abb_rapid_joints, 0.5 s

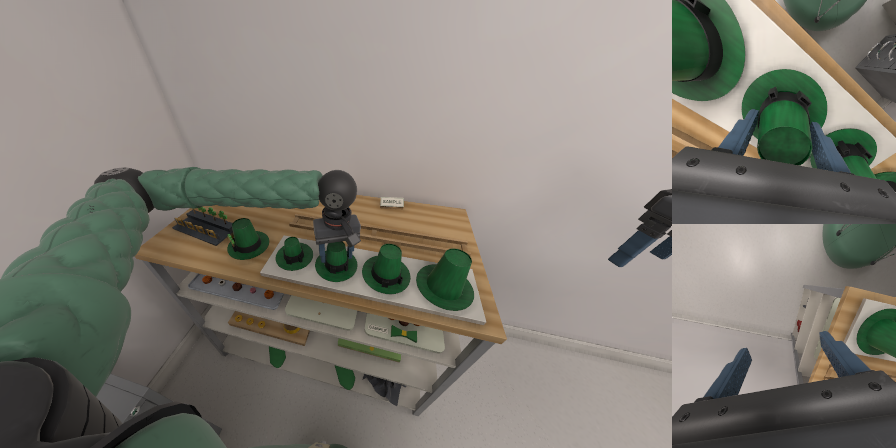R joints 92 83 -76 127 -80 102 -159, 551 -455 216, 0 0 -100, -42 91 0, 89. L joints 80 47 -84 132 84 -94 110, 553 123 58, 0 1 -100, -43 90 1, 65. Torso joints 594. Base. Head 14 39. Camera 143 18 524, 74 19 -64, 25 -97 0
T_ROB_R: MoveAbsJ [91.7,82.5,-75.9,127.0,-80.5,102.2,-159.5], vmax, fine, tool0;
T_ROB_R: g_MoveTo 89.2;
T_ROB_L: MoveAbsJ [80.4,47.4,-83.8,132.2,84.2,-93.9,109.5], vmax, fine, tool0;
T_ROB_L: g_MoveTo 65.0;
Set_torso [594.3];
Set_base [0.0,0.0,0.0];
Set_head [14.3,39.4];

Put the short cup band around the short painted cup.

T_ROB_L: MoveAbsJ [79.9,47.4,-84.2,132.0,83.6,-93.8,109.4], vmax, fine, tool0;
T_ROB_L: g_MoveTo 82.7;
Set_head [14.4,39.4];
